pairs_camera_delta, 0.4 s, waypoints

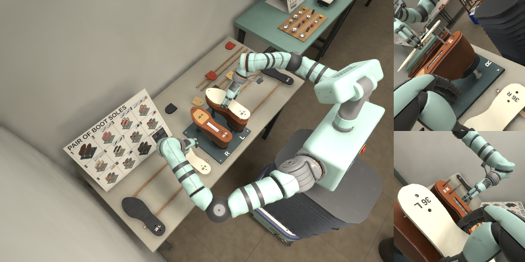R 153 -132 1141, -2 44 90, -66 66 -35, 53, tips 12 8 104, 17 71 105, 4 75 105. L -31 91 1114, 0 47 88, -68 65 -35, 63, tips 13 -1 105, 18 -77 105, 3 -77 105. Base. Camera 1158, -1 -47 -88

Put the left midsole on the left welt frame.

R: position x=+1 y=+3 z=+6 rotation rx=+0.5 ry=+0.1 rz=+0.0 grip=-15 thumb thumb_x=+1 thumb_y=+17 thumb_z=-2 index index_x=+0 index_y=-9 index_z=+0 middle middle_x=+0 middle_y=-9 middle_z=-1 | L: position x=+0 y=+0 z=+0 grip=+1 thumb thumb_x=+0 thumb_y=+1 thumb_z=+0 index index_x=+0 index_y=+0 index_z=+0 middle middle_x=+0 middle_y=+0 middle_z=+0 | base forward=+0 left=+0 turn_left=+0.0
